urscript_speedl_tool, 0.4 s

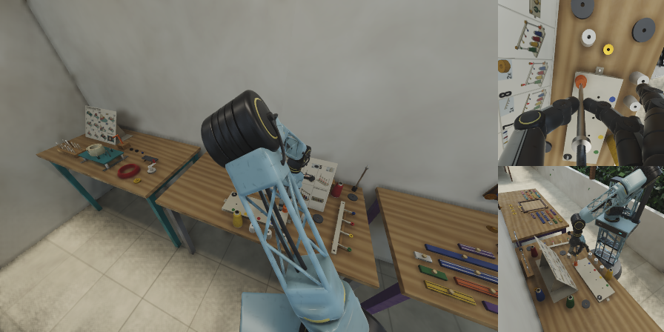R 212 687 591, 0 100 0, -26 0 -97, 3, tips 0 -14 175, 30 95 176, 0 12 177, -30 94 177. Base. Camera 827, 0 64 77, 100 0 0

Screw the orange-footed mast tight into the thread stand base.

speedl(in_tool([0.000, 0.000, 0.000, 0.01, 0.00, 0.17]), a=5)
rq_move(246)
set_thumb([0.000, -0.058, 0.029])
set_index([0.000, 0.000, 0.000])
set_middle([0.000, 0.087, 0.049])
set_ring([0.000, 0.000, 0.000])
set_base([0.000, 0.000, 0.000])
